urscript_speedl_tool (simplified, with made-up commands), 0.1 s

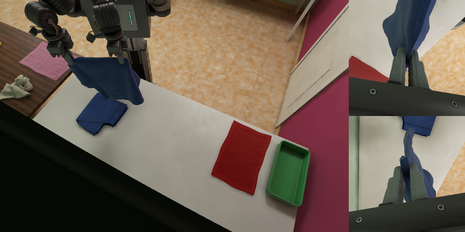R -442 633 593, 0 100 0, -2 0 100, 11. L -224 633 598, 0 100 0, -2 0 100, 7. Base. Camera 1272, 1 89 45, 100 -1 0

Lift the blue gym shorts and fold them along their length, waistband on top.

right: speedl(in_tool([0.001, 0.000, -0.054, 0.00, 0.00, 0.00]), a=5)
right: rq_move(240)
left: speedl(in_tool([-0.002, 0.001, -0.060, 0.00, 0.00, 0.00]), a=5)
left: rq_move(242)
set_base([0.000, 0.000, 0.00])
